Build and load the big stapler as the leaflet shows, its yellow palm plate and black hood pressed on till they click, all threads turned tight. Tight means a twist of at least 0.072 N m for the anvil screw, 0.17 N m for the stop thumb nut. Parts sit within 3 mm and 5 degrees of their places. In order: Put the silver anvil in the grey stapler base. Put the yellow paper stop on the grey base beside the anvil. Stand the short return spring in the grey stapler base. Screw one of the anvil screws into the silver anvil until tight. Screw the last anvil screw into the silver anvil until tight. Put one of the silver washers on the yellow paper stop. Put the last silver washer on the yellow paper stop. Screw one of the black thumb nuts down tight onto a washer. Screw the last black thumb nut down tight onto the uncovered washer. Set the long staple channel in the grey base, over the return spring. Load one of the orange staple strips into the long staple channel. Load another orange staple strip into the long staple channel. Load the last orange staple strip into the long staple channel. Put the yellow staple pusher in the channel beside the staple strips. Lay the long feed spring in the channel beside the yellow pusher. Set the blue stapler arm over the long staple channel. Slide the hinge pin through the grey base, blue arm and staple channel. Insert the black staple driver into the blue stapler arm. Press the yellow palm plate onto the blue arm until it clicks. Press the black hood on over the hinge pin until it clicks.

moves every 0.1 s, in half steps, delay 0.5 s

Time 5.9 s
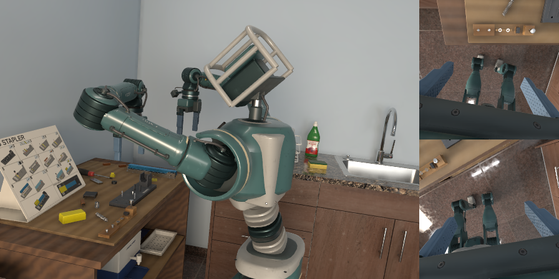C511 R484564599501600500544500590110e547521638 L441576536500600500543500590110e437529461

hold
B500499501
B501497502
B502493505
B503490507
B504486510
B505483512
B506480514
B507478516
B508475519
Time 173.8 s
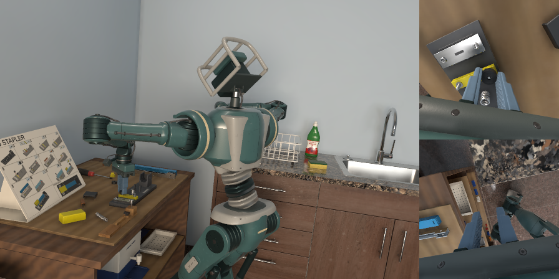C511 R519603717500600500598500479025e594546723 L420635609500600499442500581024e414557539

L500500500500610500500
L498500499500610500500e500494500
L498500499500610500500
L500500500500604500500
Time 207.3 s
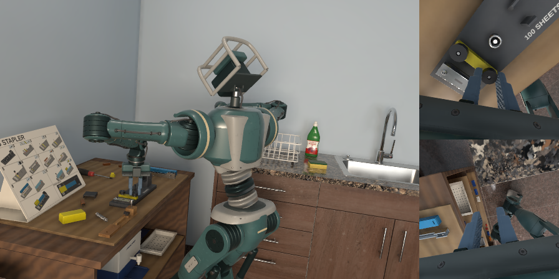C511 R519603717500600500598500479025e594546723 L433635606500600499598500518024e414555539

hold
hold
L500500500500454500500e500498500
L500500500500406500500
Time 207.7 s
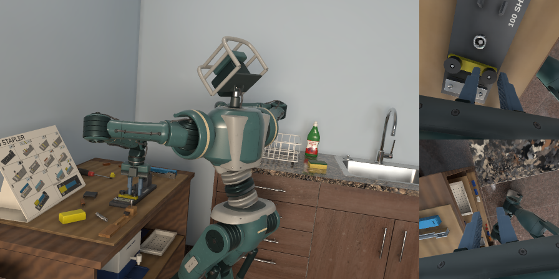C511 R519603717500600500598500479025e594546723 L434635606500600500599500490032e414555538

L500500500500388500500
L500500500498386499500e500502500
L500500500500386500500
L500500500499388502500
L501500498500388500500e501504498
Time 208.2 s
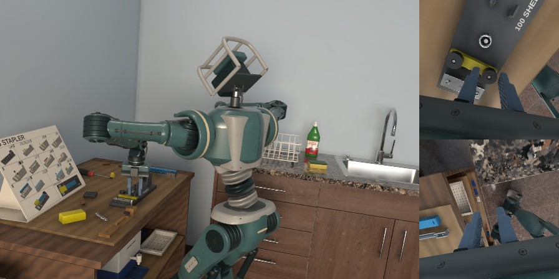C511 R519603717500600500598500479025e594546723 L434635606500600500599500514032e414555538

L500500500500386500500
L500500500500388500500
L500500500500386500500e501502498
L500500500500386500500
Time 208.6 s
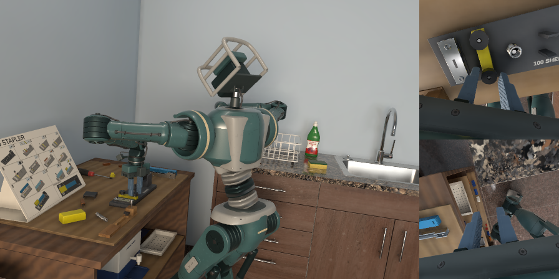C511 R519603717500600500598500479025e594546723 L434635606500600500554500584032e414556538

L500500500500386500500
L500502500498388499500
L500500500499388502500e499500502
L500500500499388502500
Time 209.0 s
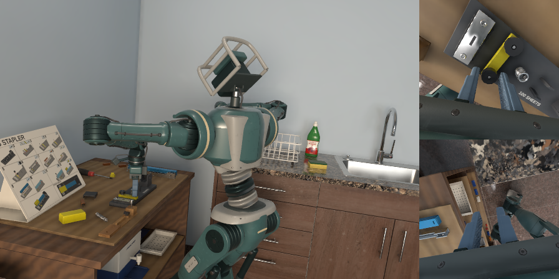C511 R519603717500600500598500479025e594546723 L434635606500600500473500596032e414557538

L500500500500386500500
L500500500500386500500e501502496
L500500500500386500500
L500500500500386500500
